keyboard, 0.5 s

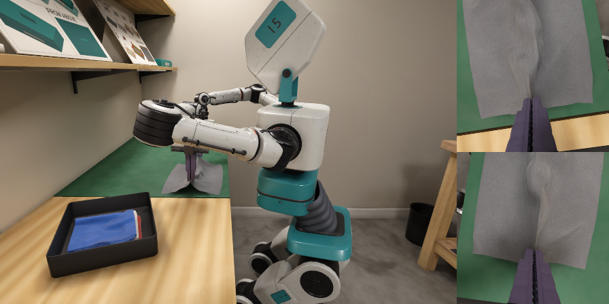R -129 381 1146, -4 98 -20, -100 -4 -1, 3. L -130 380 866, -4 98 19, 100 4 0, 2. Base. Camera 443, 1 31 95, 100 -2 0

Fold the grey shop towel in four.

R> a16 r56 w3 j5 z3 L> a12 r56 w3 j5 x2
